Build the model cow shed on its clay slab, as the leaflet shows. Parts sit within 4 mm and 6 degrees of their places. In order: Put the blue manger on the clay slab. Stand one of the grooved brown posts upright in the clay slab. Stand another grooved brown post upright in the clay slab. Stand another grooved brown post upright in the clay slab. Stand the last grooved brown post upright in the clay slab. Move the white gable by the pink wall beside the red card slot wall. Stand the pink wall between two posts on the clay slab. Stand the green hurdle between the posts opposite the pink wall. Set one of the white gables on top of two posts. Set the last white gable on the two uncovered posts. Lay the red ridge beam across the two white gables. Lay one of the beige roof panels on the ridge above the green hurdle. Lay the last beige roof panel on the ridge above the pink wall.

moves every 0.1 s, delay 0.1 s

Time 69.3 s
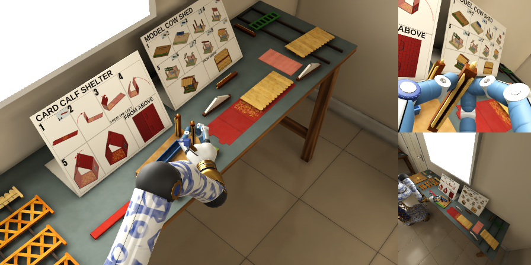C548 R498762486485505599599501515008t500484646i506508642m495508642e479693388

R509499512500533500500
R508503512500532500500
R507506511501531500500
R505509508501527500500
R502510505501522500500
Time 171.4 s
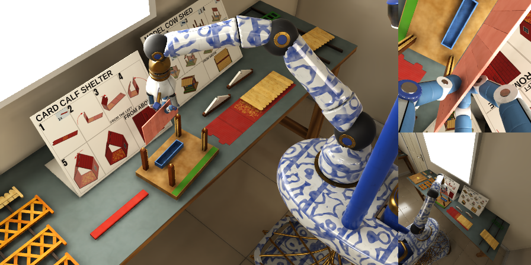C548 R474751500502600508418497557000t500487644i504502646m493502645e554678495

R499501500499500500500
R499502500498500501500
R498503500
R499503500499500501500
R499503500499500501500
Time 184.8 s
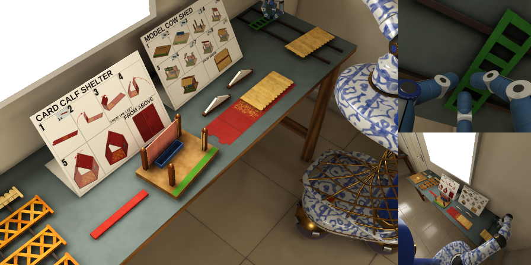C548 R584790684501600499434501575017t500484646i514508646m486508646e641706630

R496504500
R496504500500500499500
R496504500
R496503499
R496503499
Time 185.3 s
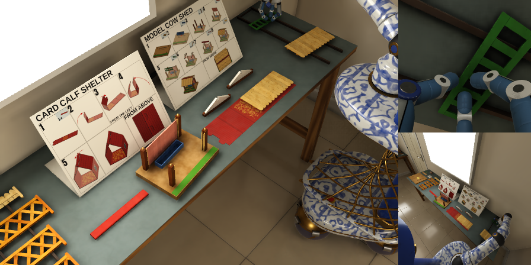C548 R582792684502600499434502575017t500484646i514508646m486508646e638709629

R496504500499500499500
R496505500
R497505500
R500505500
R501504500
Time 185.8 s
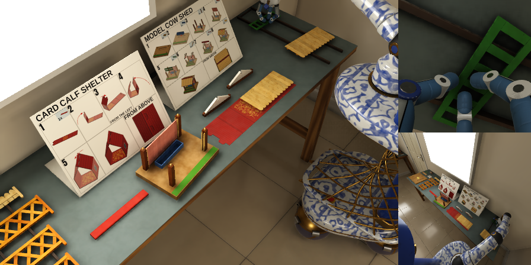C548 R580795683503600498434503575017t500484646i514508646m486508646e635713629

R500504500
R500504500
R500504500
R500499500i501501501
hold
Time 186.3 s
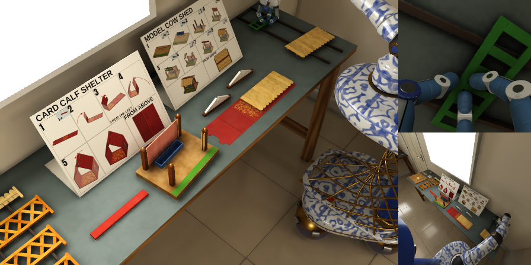C548 R580797684503600498434503575015t500484646i513508646m487508646e635714629

hold
Rm498500501
Ri502500501
hold
hold
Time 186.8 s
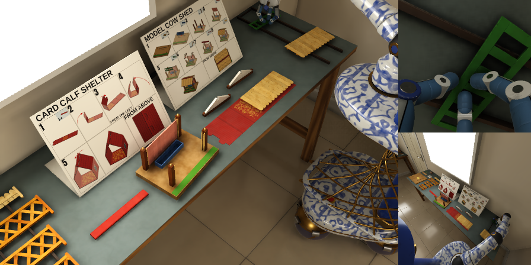C548 R580796683503600498434503575016t500483646i513508646m487508646e635714629

hold
R501500500501499500500t500503500i498498500m502498500
Rt500504500i496497500m504497500
Rt500504500
R500500500i496497500m504498500
Rt500499500i495497500m505497500
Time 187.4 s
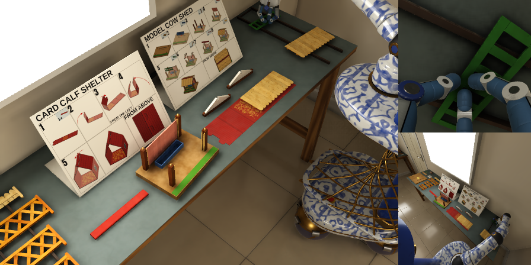C548 R580796684503600499433502574010t500486647i511507647m489506647e636713629

Ri499499500
Rt500504498i496497497m504498497
Rt500507497i492496495m507496495
hold
Rt500504499i492496496m507497496
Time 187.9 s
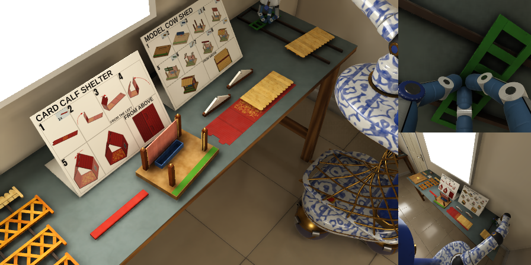C548 R580796684503600499433502575004t500489645i509504647m492504646e636713629

Rt500505498i491496495m508496495
Ri489495494m509495494
R500499500t500506497i488494493m511494493
R500491499
R499479497500498499500t500508496i487493492m512493492
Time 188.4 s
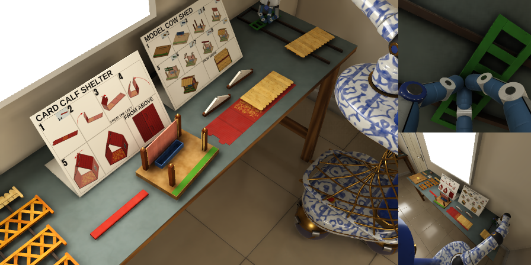C548 R580795684503600499433503574003t500490645i509504647m492504646e636713629

R497470491501493496500t500506497i489495494m510495494
R495466484502487491500
R493466476503481487500i488494493
R490468470503477484500
R489470465504474482500t500508496i487494492m512494492
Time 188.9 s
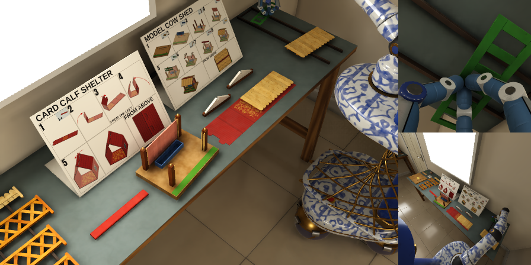C548 R578779676516599504420510559003t500490645i509504647m492504646e632705624

R489472462505473482500t500509495i485493491m514493491
R489474460506473482500i485492490m514492491
R489477460507474483500
R488479459507474483500e488480473
R488480458507473483500t500508496i487494492m512494492
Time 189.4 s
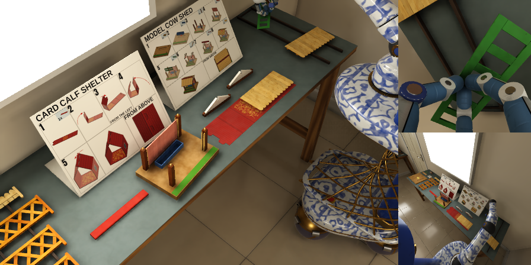C548 R573765657538588528408534518003t500490645i509504646m492504646e623692610

R488482457508473484500t500506497i489495494m510495494
R489484457509474485500
R490485458509475485500
R490487460509476486500
R492490464508479489500
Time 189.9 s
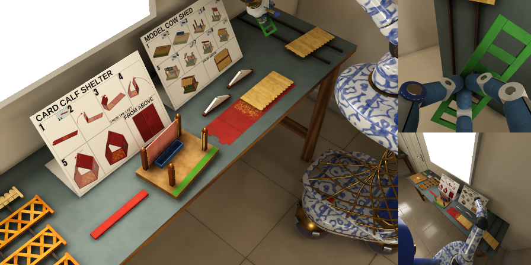C548 R567756637540570559421559483003t500490645i509504646m492504646e618682594

R494492470507482491500
R495494479505487493500
R496496486504492496500
R498498493502496498500
hold
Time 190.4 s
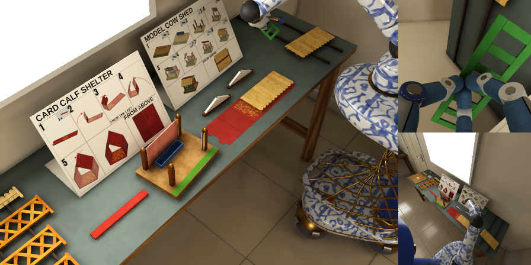C548 R564752625531559575435571471003t500490645i509504646m492504646e617677585

hold
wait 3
R501501500
hold
hold
hold
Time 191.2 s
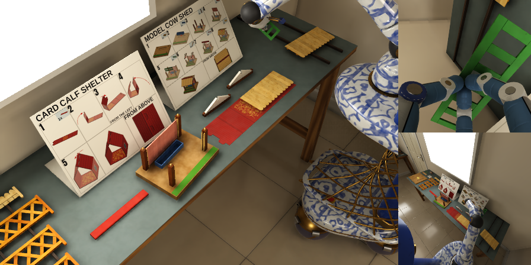C548 R564752625531558575436571471003t500490645i509504646m492504646e617677584

B500501500
B499505500
B497510500
B496516500
B495521500
B494525500
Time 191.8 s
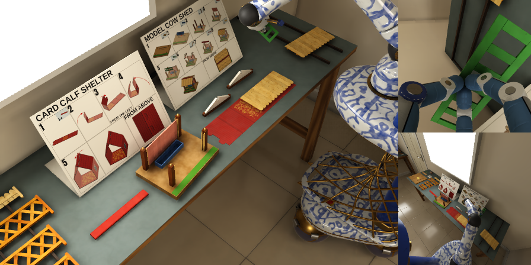C548 R561752621531558575436571471003t500490645i509504646m492504646e615677581

B493530500
B492534501
B491538501
B490541501
B489544500
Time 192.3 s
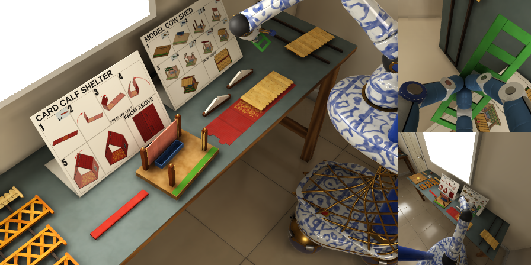C548 R552752605531558575436571471003t500490645i509504646m492504646e606677566

B489545500
B489547500
B489548500
B488548500
B488547501
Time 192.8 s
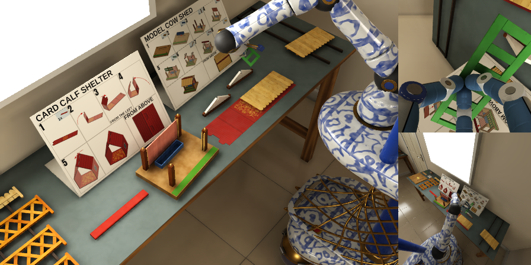C548 R539752583531558575436571471003t500490645i509504646m492504646e594677545

B489546501
B489545501
B490543500
B490540500
B492536500
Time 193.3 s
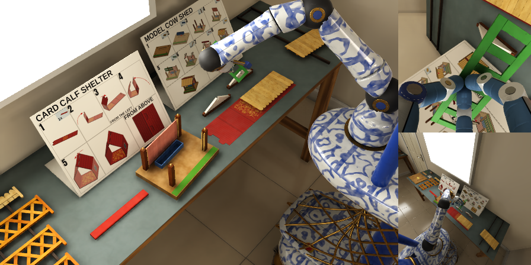C548 R527752562530558575436571471003t500490645i509504646m492504646e582677523

B492532500
B493528500
B494523500
B496518501
B497513501
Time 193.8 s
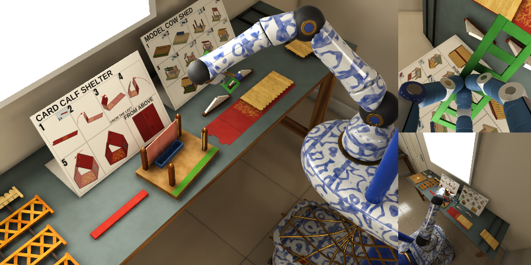C548 R520752548530558575436571471003t500490645i509504646m492504646e573677509

B498508500
hold
hold
hold
hold
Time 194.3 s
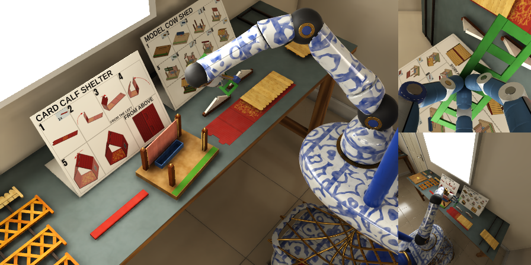C548 R518752546530558575436571471003t500490645i509504646m492504646e571677506

R498498493502496498500
R496496486504492496500
R494494477506487494500
R492493470508482493500
R491492461511477491500
